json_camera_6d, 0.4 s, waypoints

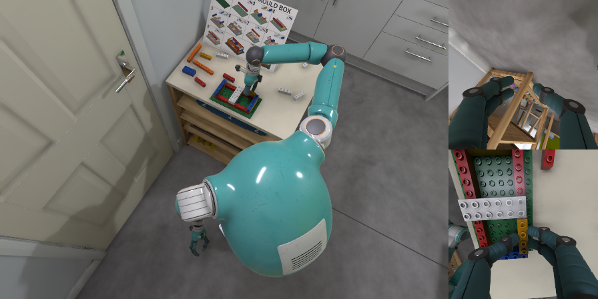R 119 -276 1231, 0 37 93, 50 -81 32, 9, tips 0 -14 144, 12 13 146, -12 13 146. L -136 576 1485, 4 95 31, 78 -22 59, 30, tips 0 24 146, 12 -23 147, -12 -23 147. Base. Camera 1828, 2 -40 -91
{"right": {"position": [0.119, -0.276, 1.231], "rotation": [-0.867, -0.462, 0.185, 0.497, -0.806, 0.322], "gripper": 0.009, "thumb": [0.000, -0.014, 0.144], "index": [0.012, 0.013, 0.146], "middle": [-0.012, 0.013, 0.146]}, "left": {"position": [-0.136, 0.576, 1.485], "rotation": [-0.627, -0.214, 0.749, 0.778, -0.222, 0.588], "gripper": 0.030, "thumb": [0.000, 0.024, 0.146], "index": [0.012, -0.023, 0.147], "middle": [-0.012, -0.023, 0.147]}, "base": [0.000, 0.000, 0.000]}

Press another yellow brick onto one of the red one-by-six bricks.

{"right": {"position": [0.119, -0.272, 1.239], "rotation": [-0.867, -0.463, 0.183, 0.498, -0.805, 0.323], "gripper": 0.000, "thumb": [0.000, 0.010, 0.132], "index": [0.012, -0.007, 0.137], "middle": [-0.012, -0.009, 0.136]}, "left": {"position": [-0.136, 0.576, 1.486], "rotation": [-0.627, -0.214, 0.749, 0.778, -0.222, 0.587], "gripper": 0.030, "thumb": [0.000, 0.024, 0.145], "index": [0.012, -0.023, 0.146], "middle": [-0.012, -0.023, 0.146]}, "base": [0.000, 0.000, 0.000]}
